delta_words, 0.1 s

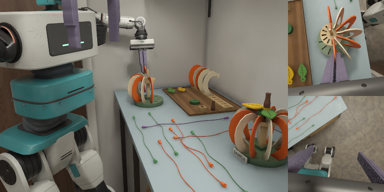R -106 55 591, 0 100 0, -48 0 -88, 128. L -7 301 1391, 6 95 -31, -98 0 -21, 3. Base. Camera 459, -1 30 95, 100 2 0

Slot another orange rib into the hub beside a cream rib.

R right 0 L right 2 down 3 near 1 tipaway 0 close 3 B500500500
